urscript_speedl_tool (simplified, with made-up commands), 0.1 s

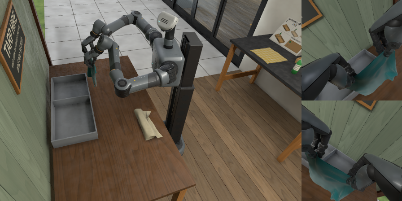R -404 845 1357, 4 99 -14, -93 -1 -37, 0, tips 17 35 123, 24 51 125, 6 51 123, -13 49 121. L -360 845 1232, -4 99 13, 98 1 21, 0, tips 13 -39 123, 24 -50 125, 6 -53 124, -13 -47 121. Base. Camera 1129, 5 69 72, 100 -7 0

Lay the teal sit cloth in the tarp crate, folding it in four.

right: speedl(in_tool([0.001, 0.020, 0.081, -0.16, 0.03, -0.04]), a=5)
right: rq_move(255)
right: set_thumb([0.000, 0.000, 0.000])
right: set_index([0.000, 0.000, 0.000])
right: set_middle([0.000, 0.000, 0.000])
right: set_ring([0.000, 0.000, 0.000])
left: speedl(in_tool([-0.026, -0.017, 0.077, 0.09, -0.01, 0.05]), a=5)
left: rq_move(255)
left: set_thumb([0.000, 0.000, 0.000])
left: set_index([0.000, 0.000, 0.000])
left: set_middle([0.000, 0.000, 0.000])
left: set_ring([0.000, 0.000, 0.000])
set_base([0.000, 0.000, 0.00])
